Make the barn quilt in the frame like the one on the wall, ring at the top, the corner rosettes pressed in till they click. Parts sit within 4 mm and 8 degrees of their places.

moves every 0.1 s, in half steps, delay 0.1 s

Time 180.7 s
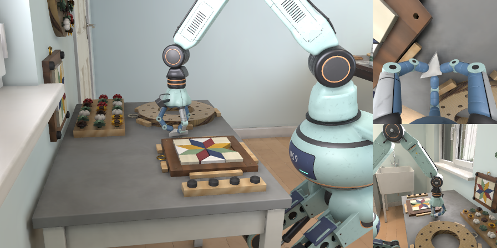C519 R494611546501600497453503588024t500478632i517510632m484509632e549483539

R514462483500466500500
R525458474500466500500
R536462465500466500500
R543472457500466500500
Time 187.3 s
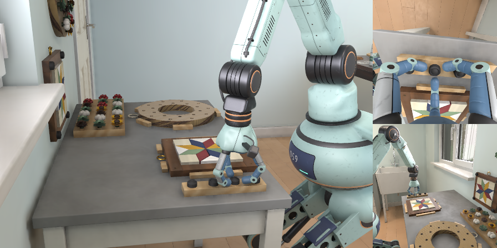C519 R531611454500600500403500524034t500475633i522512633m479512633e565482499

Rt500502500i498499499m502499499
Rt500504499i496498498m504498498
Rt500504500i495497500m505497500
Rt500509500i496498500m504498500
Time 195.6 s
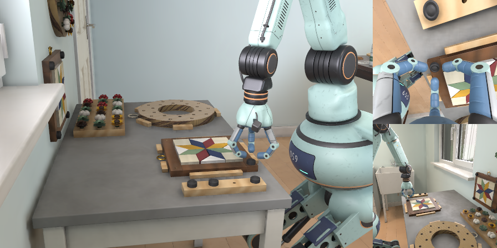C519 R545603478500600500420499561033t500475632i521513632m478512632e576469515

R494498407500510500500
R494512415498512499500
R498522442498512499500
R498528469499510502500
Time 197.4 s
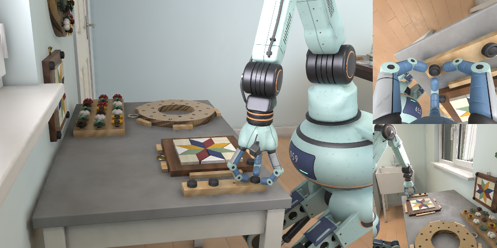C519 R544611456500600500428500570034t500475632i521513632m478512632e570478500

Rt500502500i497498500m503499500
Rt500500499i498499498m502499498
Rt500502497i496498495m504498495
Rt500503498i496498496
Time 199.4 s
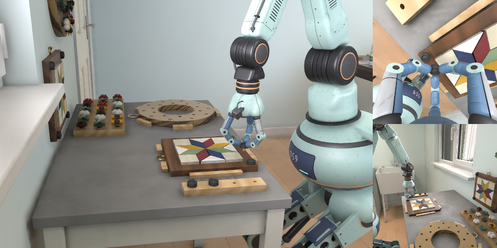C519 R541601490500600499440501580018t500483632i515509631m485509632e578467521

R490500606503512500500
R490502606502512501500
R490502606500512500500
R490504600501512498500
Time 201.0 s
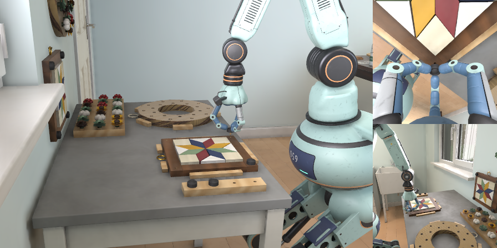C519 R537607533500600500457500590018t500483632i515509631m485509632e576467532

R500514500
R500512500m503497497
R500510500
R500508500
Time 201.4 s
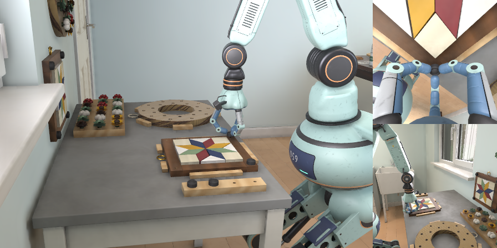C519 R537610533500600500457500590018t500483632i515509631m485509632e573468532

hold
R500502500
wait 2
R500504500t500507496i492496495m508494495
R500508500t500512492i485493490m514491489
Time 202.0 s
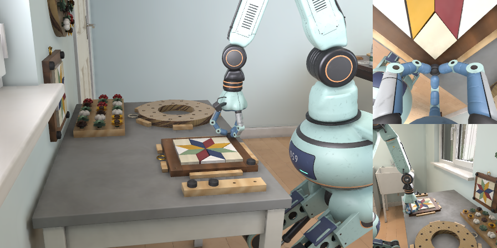C519 R537610533500600500457500590018t500483632i515508631m485509631e572468532

R500514500t500514490i483491487m517489486
R500518500
R502522501t500513492i482490487m518489487
R502526501
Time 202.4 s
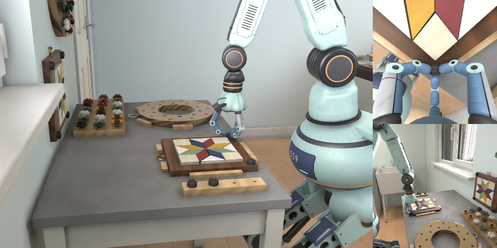C519 R537611533499600500457500590019t500483630i515509630m485509630e571469532

R502528501i482490488m518490488
R500530500
hold
hold
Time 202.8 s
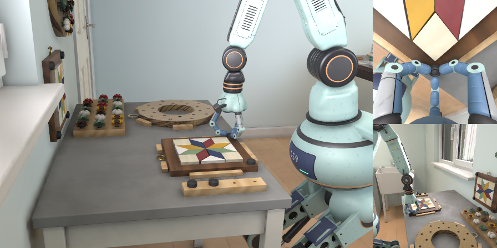C519 R537612533499600500457500590019t500483629i515509629m484509629e570469532

hold
R502520501
R502510501
R502504501
R502500501
R502494501
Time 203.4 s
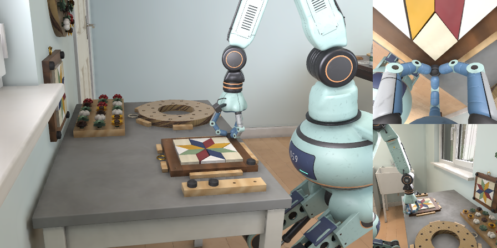C519 R537611533500600500457500590019t500483631i515509631m485509631e571468532

R502492501i482490486m518489486
R500492500
hold
Rt500514490i482490485m518489485
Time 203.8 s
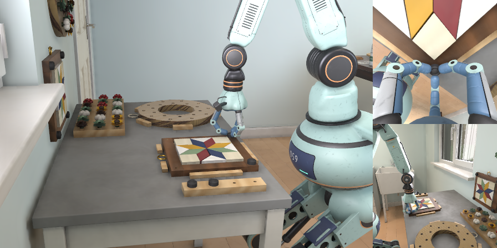C519 R537610533500600500457500590018t500483632i515508632m485509632e573468532

hold
hold
R500500500
R500506500
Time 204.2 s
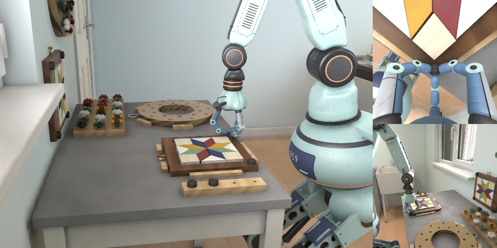C519 R537610533500600500457500590018t500483632i515508632m485509632e572468532

R500512500
R500514500
R500520500
R500528500
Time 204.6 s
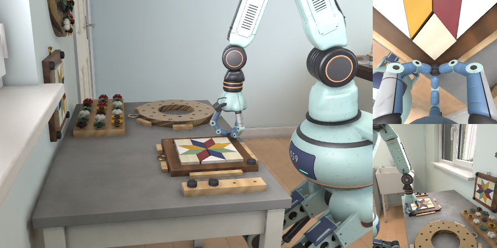C519 R537611533500600500457500590018t500483631i515509631m485509631e571468532

R500532500
R500534500t500513493i482490488m518489488
R500534500
R500534500
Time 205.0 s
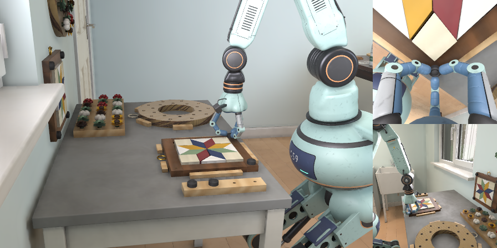C519 R537612533499600500457500590020t500483629i515509629m484509629e570469532

hold
hold
hold
R500516500
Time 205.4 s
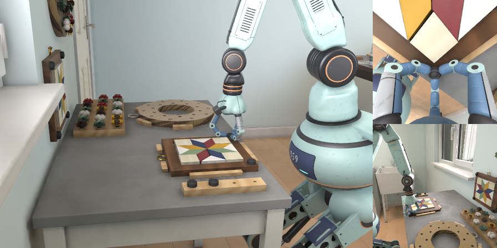C519 R537613533499600500457500590019t500482629i515509629m484509629e569470532

R500510500
R500506500
R500498500
R502488501
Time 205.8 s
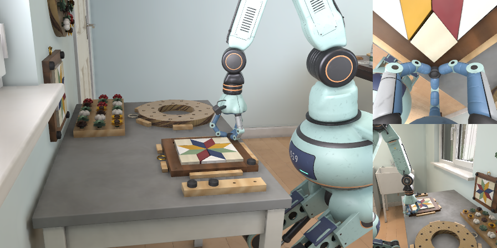C519 R536612533500600500457500590019t500483631i515508631m484509631e570469532

R502480501
R500484500
R500492500
hold
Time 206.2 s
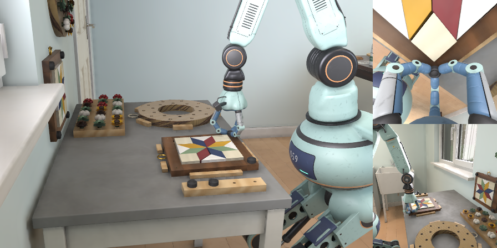C519 R537610533500600500457500590018t500483632i514508631m485509632e572468532

Rt500514490i483490485m518489485
R500500500t500513492i484491487m517490487
R500510500t500510494i487493491m513492491
R500518500t500507496i491495494m509495494
R500512500t500502499i497498498m504498498
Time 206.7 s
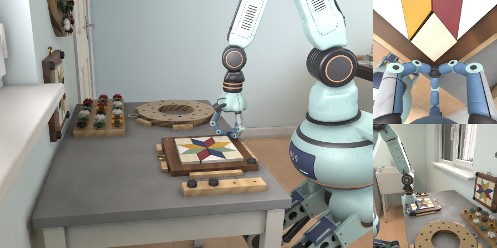C519 R537612533500600500457500590018t500483632i514508632m484509632e571469532

Rt500499500i501500500m499500500
Rt500497500i503501500m498501500
Rt500496500i504502500m497502500
Ri503502500
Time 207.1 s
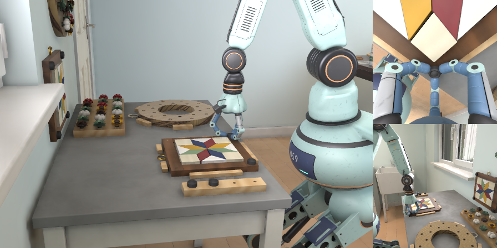C519 R537612533500600500457500590023t500480631i517509631m483510631e570469532

Rt500497500
Rm498501501
Rt500498501
Ri501501501m498501501
hold
Rm498501501
Rm498501501
hold
R500494500
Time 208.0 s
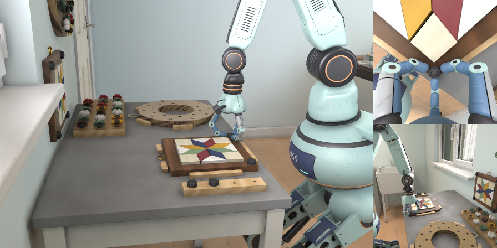C519 R537612533500600500457500590028t500478632i518510631m481511631e570469532

R500484497500498500500t500496501i503502501m496502501
R496468486500490500500t500497501m498501501
R492458469500480500500t500498500m499500500
R488464441500474500500
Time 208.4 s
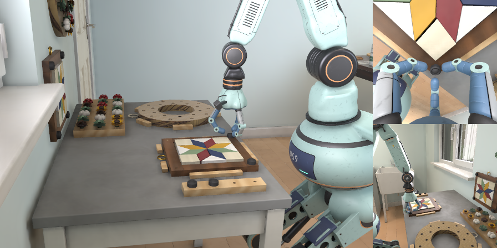C519 R536607531500600500452500588034t500475633i521512632m478513633e574467532

R482472418500474500500
R478482404500474500500
R478492401498474499500
R476498400498474499500
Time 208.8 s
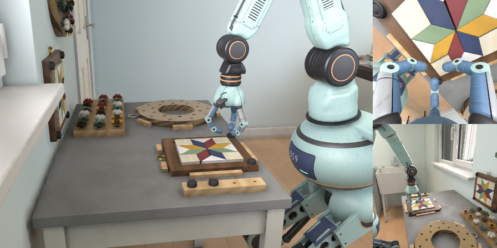C519 R532602510500600500434500575034t500475632i521512632m478512632e577467526

R476500400498476499500
R476500400497476500500
R476502400499474502500
R476502400500474500500
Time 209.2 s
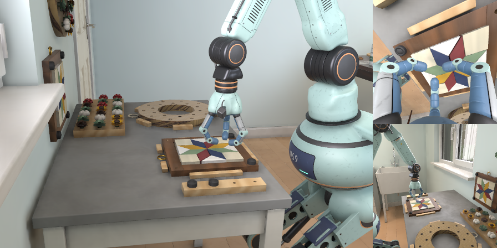C519 R526602488500600500421499561034t500475632i521512632m478512632e571471518

R478502398498474499500
R478502401497474500500
R478504401497474500500
R478510406498474499500
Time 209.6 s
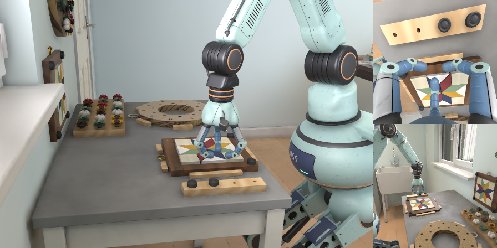C519 R522602466500600500410500544034t500475632i521512632m478512632e565477508

R480516419500476500500
R488520441499476502500
R492522464497476500500
R496514483497484500500
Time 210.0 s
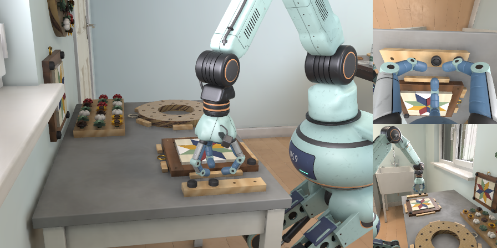C519 R519606453500600501404500529034t500475632i521512632m478512632e562483500

hold
hold
R500500503
hold
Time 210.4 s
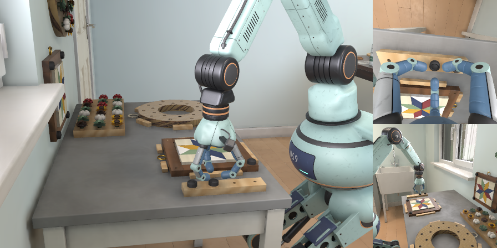C519 R518607452500600500403500524034t500475632i521512632m478512632e561484499

hold
R500506500
R498512499
R498518499
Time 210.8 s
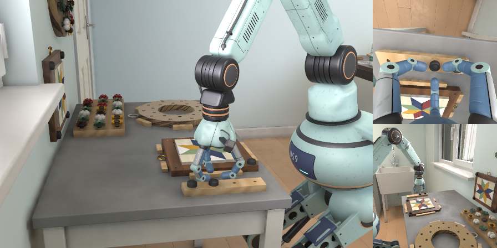C519 R518608452500600500403500524034t500475632i521512632m478512632e560485498

R500522500
R502516501
hold
hold
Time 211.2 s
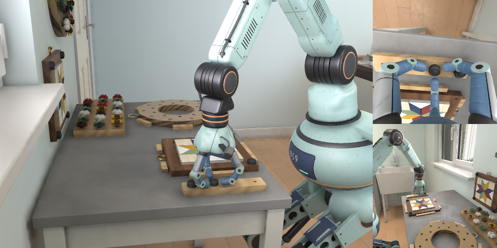C519 R518611452500600500403500524034t500475632i521512632m478512632e559487497

Rt500507500i495497500m505498500
Rt500512500i490494500m510495500
Rm510495500
Rt500501499i498499498m502499498
Rt500500497i497498496m502498496
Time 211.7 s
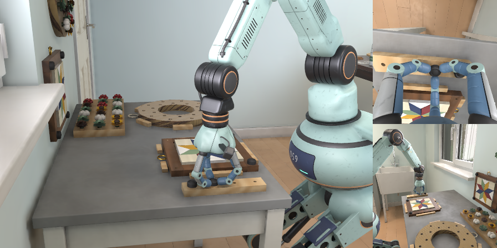C519 R518611452500600500403500524020t500483633i516509633m484509633e559486497

Rt500501497i496498495m503498496
Ri497498497m503498498
Rt500502500i498499500m502499500
Ri498498500
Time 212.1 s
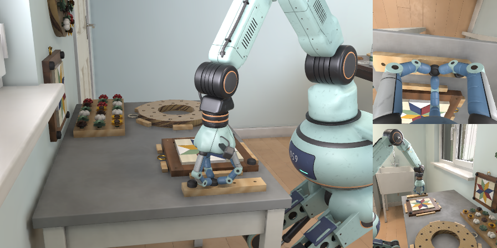C519 R518611452500600500403500524019t500482631i514509630m485509631e559486497

Rt500503499
Rt500502499i499498500
R500500500
R500490500
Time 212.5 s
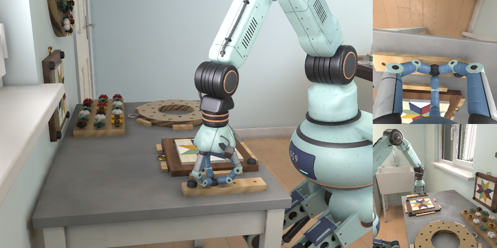C519 R518611452500600500403500524019t500482632i515508631m485509631e559486497

R499478502
R493466508500498500500t500503499i497499499m502498499
R483460517500494500500
R464466532500492500500
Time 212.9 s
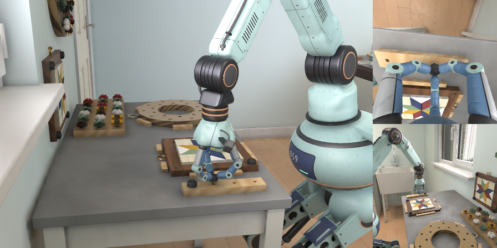C519 R518606452500600500403500524018t500483631i515508632m485509631e561484499

R449476549501492498500t500502499m502498499
R437486559501492498500i498498499
R436496561500492500500
R443504556500492500500
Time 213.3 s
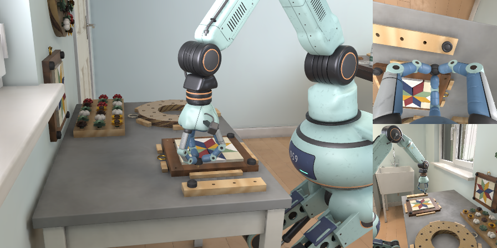C519 R506601464501600500401501517018t500483632i515508632m485509632e557483506

R449506549502492501500
R463510536502492501500
R475512523500492500500
R488508511
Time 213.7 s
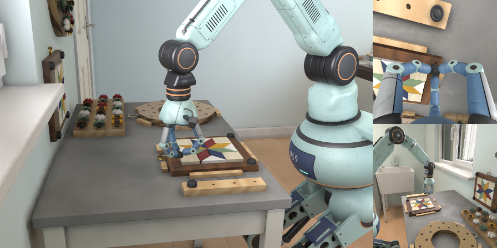C519 R496602473501600500401501511018t500483632i515508632m485509632e553486509

R496502505502498501500
hold
hold
R504514498
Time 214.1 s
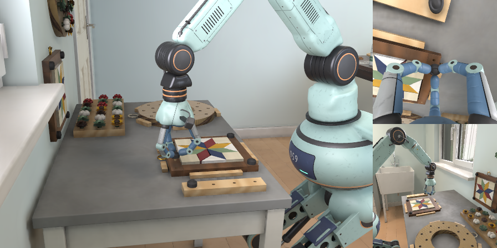C519 R495603474500600501400500509018t500483632i515508632m485509632e553486509

R507524495
R505524497
R501518498
R500514500
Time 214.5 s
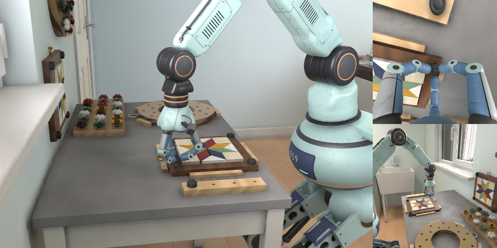C519 R496607474500600501400500509018t500483632i515508632m485509632e551488507

R500512500
R500510500
R500508500
hold
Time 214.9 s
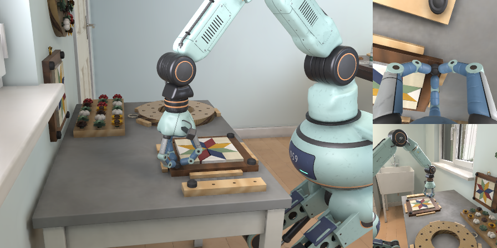C519 R496610474500600501400500509018t500483632i515508632m485509632e550489507

hold
hold
R500506500t500505498i495496496m505496497
R500510500t500508495i490493492m510493493
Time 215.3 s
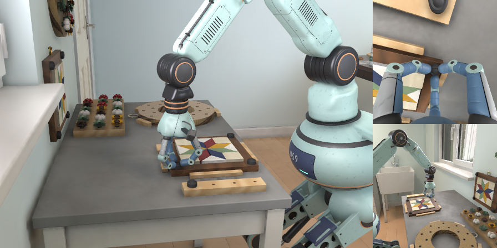C519 R496610474500600501400500509018t500483632i515508632m485509632e550489507

R499512502t500511493i487491490m513491491
R500518500t500512492i485490489m515490489
R500522500t500514491i483490487m517490487
R500528500i482490486m519490486
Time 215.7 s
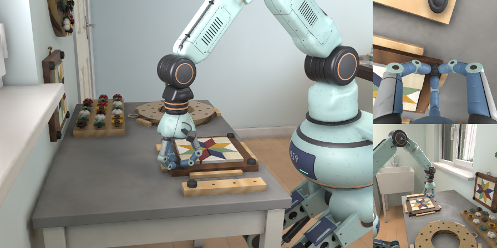C519 R496611474500600500400500509018t500483631i515508631m484508631e550489507

R500530500
R500532500
hold
hold
R500520500
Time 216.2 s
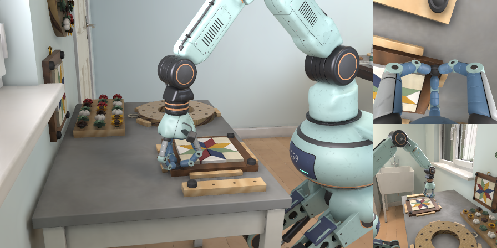C519 R496611474499600500400499509019t500483630i515508630m484509630e550489507

R500512500
R500506500
R500500500
R500494500
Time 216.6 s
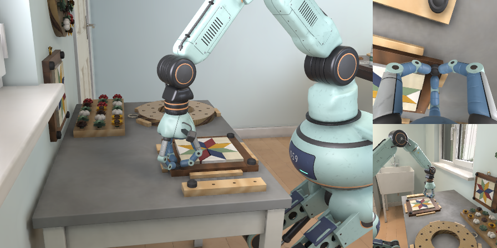C519 R496611474500600500400500509018t500483631i515508631m484509631e550489507

R500492500
R500492500t500513491i483490486m517490486
Rt500514490i481489484m519489484
hold
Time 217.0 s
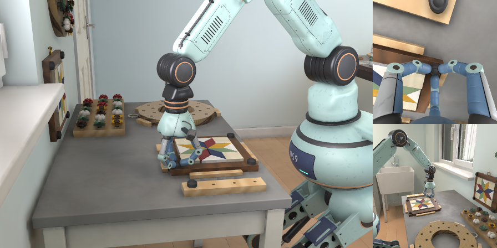C519 R496610474500600501400500509018t500483632i515508632m485508632e550489507

hold
R500502500t500511492i485492488m515492488
R500506500t500508495i489494493m511494493
Rt500503499i496498498m504498498
R500502500t500499500i501500500m499500500
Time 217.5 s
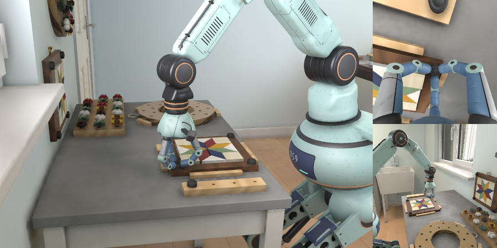C519 R496610474500600500400500509018t500483632i515508632m485508632e550489507

Rt500496500i503502500m497502500
Rt500494500i505503500m495503500
Rm496502500
hold
Rm499501500
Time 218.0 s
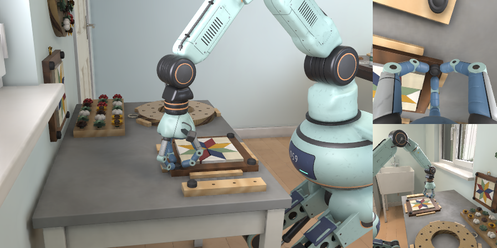C519 R496611474500600501400500509028t500478632i519511632m481511632e550489507

hold
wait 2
R500492500
R500480497500498500500t500498500i502502500m498501500
R505468488500490500500
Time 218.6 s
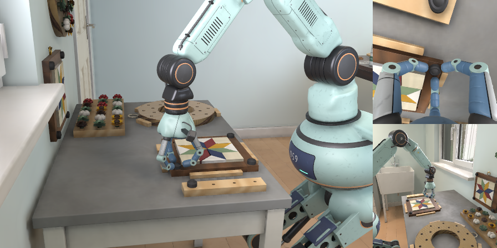C519 R496609474500600501400500509030t500477632i520511632m480511632e551488507

R512460471500480500500
R523468443500476500500
R532482421500476500500
R535498414498476499500
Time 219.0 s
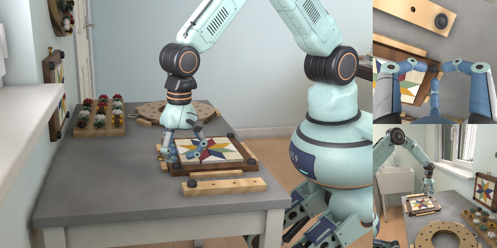C519 R498603467500600500400500497034t500475632i521513632m478512632e554486506

R533512423498476499500
R522522445500476500500
R511528470500478500500
R505518488
